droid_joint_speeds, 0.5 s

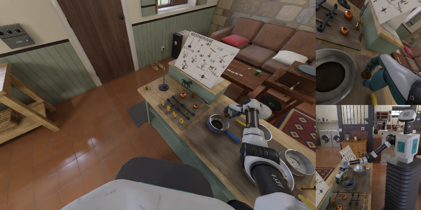R joints 37 26 51 44 -61 -43, 584 -428 60, 0 0 -100, 94 35 0, 26, tips 15 26 124, 24 67 125, 6 66 125, -10 40 60, -21 40 55. Torso joints 397. Base. Camera 74 8 733, 61 11 -79, 17 -99 -1

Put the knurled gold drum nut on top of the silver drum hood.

[0.06, 0.26, 0.25, 0.44, -0.65, -0.52, 0.89, 0.000, 0.009, -0.004, 0.000, -0.006, -0.001, 0.000, -0.006, -0.002, -0.002, 0.002, -0.006, -0.001, 0.003, -0.006, 0.000, 0.000, 0.000, 0.000]
